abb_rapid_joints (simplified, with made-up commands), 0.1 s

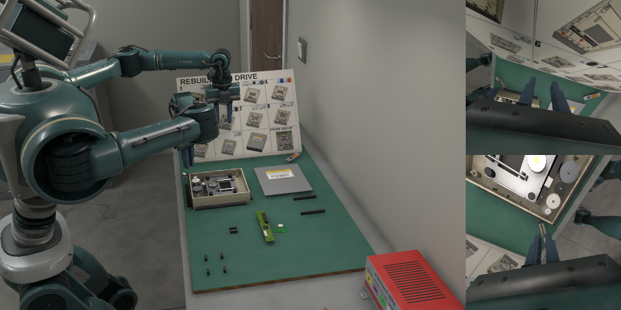R joints 89 -7 -101 72 -87 79 148, 431 114 70, 0 -1 -100, -93 -36 0, 10. L joints 95 24 -95 59 -85 90 -70, 598 181 159, 0 0 -100, 97 -26 0, 30. Torso joints 409. Base. Camera -37 -1064 762, 42 78 -47, 87 -49 -3
T_ROB_R: MoveAbsJ [88.9,-7.3,-101.2,71.7,-87.4,79.4,147.8], v10, fine, tool0;
T_ROB_R: g_MoveTo 9.8;
T_ROB_L: MoveAbsJ [94.6,23.9,-94.5,59.1,-85.2,90.0,-70.1], v10, fine, tool0;
T_ROB_L: g_MoveTo 30.0;
Set_torso [408.8];
Set_base [0.0,0.0,0.0];

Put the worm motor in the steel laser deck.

T_ROB_R: MoveAbsJ [88.2,-7.5,-101.8,71.3,-87.9,78.9,147.7], v30, fine, tool0;
T_ROB_R: g_MoveTo 9.9;
